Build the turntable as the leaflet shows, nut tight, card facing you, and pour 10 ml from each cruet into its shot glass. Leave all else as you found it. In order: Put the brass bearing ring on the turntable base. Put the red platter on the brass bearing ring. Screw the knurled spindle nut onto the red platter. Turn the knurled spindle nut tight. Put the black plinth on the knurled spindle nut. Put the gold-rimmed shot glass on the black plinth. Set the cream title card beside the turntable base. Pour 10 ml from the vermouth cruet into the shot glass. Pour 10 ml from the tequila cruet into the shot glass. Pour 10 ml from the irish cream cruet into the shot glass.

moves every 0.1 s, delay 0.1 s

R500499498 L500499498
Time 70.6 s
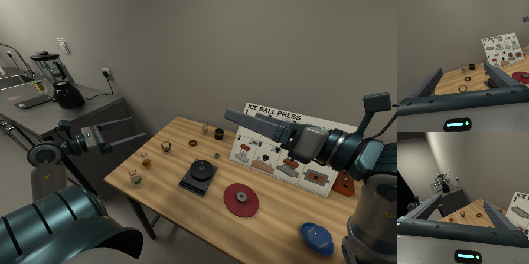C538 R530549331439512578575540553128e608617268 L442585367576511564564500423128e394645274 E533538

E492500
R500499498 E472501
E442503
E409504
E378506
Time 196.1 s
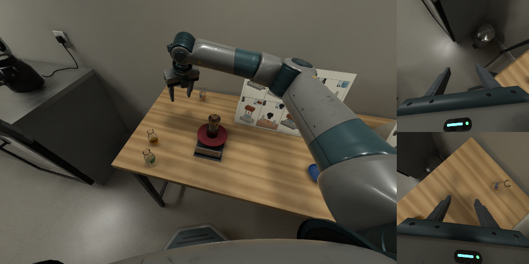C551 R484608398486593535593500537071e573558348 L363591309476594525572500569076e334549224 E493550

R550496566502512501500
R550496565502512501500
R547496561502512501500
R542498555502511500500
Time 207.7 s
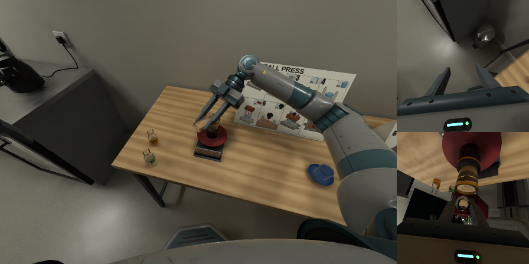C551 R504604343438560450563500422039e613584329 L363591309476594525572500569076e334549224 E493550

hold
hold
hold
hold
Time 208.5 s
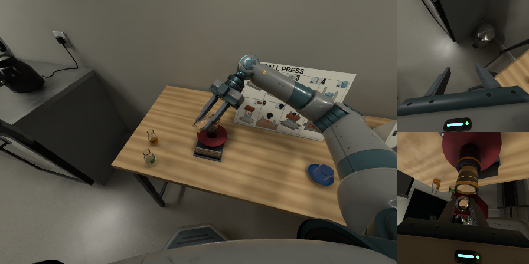C551 R504604343438561450563500422039e613583329 L363591309476594525572500569076e334549224 E493550

R502497501514499484500
R501497503518498479500
R496499514521494475500
R490503528524490475500
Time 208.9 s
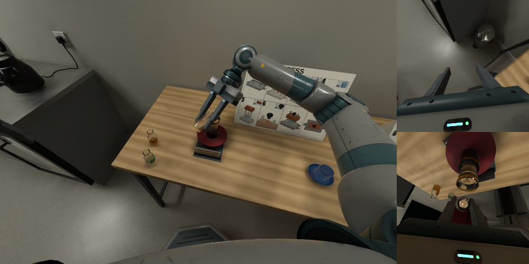C551 R503604345453579461565501424039e609573335 L363591309476594525572500569076e334549224 E493550

R483509547524483477500
R478514562524478481500
R483518574524474484500
R492520582525472487500
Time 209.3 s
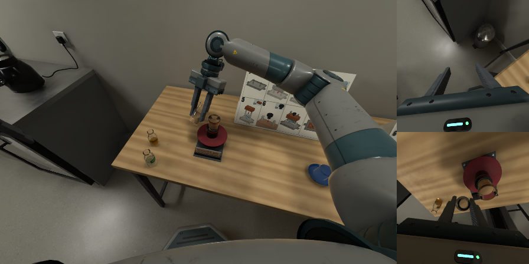C551 R498608362481595477580501440039e587562345 L363591309476594524572500569076e334549224 E493550

R505520586526472490500
R514519587526472493500
R519518588527472494500
R520519589527472495500
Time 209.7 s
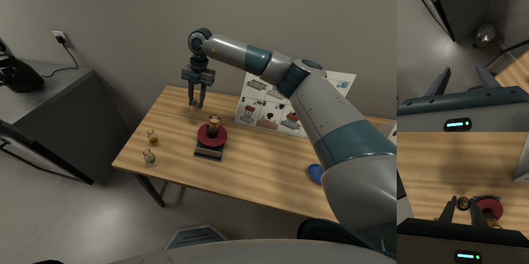C551 R500614390494600500595505469039e577558348 L363591309476594525572500569076e334549224 E493550

R519518589527471495500
R518518588526472495500
R517519583525473495500
R516523574523476496500
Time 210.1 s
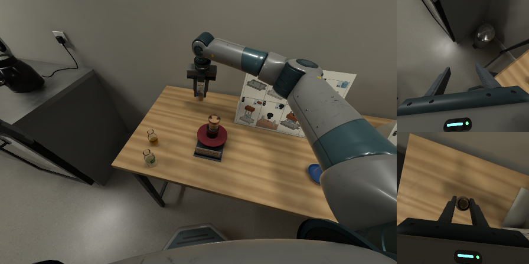C551 R505621418496597526600504501039e575559348 L363591309476594525572500569076e334549224 E493550

R512529551517483497500
R508533528
R504531510
R502525502
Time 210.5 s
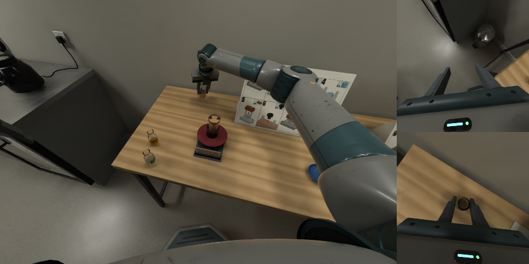C551 R507630431494592539599500516039e574565347 L363591309476594525572500569076e334549223 E493550

R501515500
hold
hold
hold
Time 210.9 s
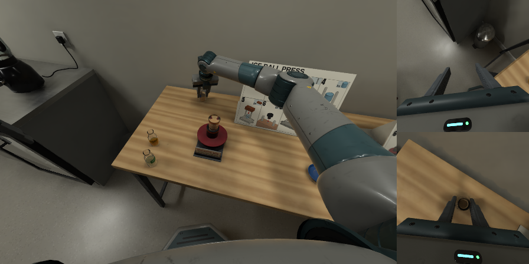C551 R508634432494592539599500516039e574567347 L363591309476594525572500569076e334549223 E493550

hold
R502499499500500500529
hold
hold
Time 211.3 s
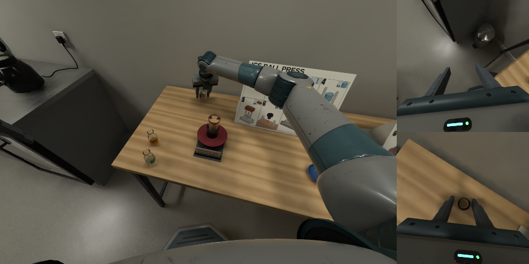C551 R508634432494592539599500516068e574567347 L363591309476594525572500569076e334549223 E493550

hold
hold
hold
R501488499
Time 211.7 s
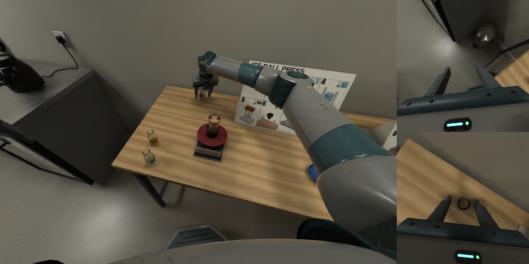C551 R508634432494592539599500516068e574567347 L363591309476594525572500569076e334549223 E493550

R501476499
R500457499
R501445497500500500514
R502434492
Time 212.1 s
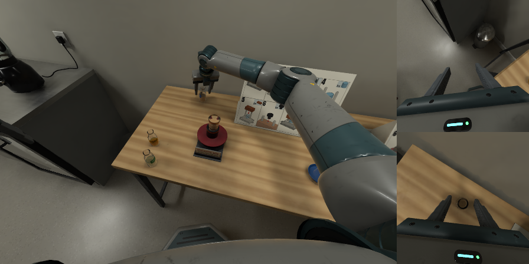C551 R508624432494592539599500516073e575561347 L363591309476594525572500569076e334549223 E493550

R505431484500500500539
R508437473
R511447464500500500517
R512461464
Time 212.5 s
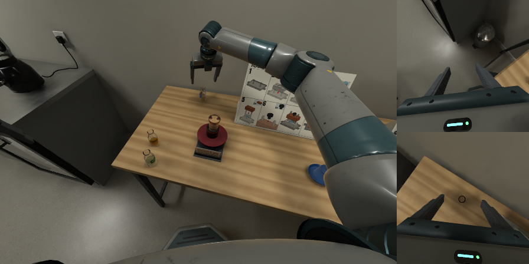C551 R509605427494592540599500516126e579553347 L363591309476594525572500569076e334549223 E493550

R510471469
R507483480
hold
hold
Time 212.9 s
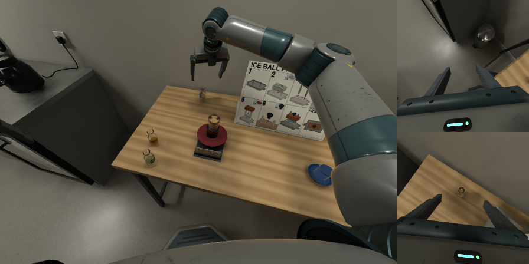C551 R511596418494592540599499516128e587547346 L363591309476594525572500569076e334549224 E493550

hold
hold
hold
hold
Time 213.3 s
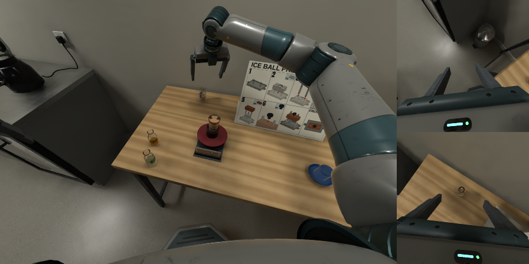C551 R512596417494592539599499516128e587547346 L363591309476594525572500569076e334549224 E493550

hold
hold
hold
hold
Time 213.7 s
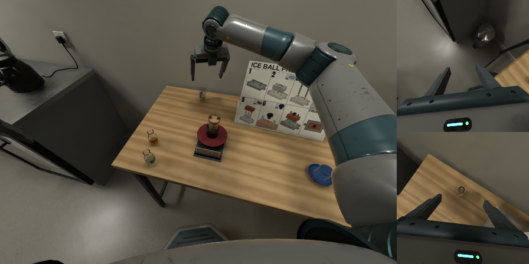C551 R512596417494592539599499516128e587547346 L363591309476594525572500569076e334549224 E493550

hold
hold
hold
hold
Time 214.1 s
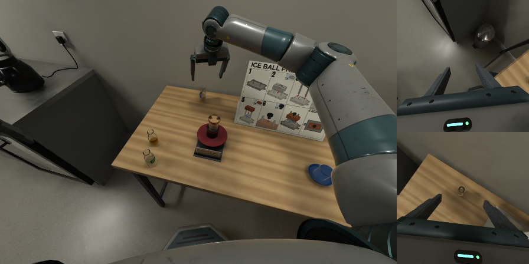C551 R512596417494592539599499516128e587547346 L363591309476594525572500569076e334549224 E493550

hold
hold
hold
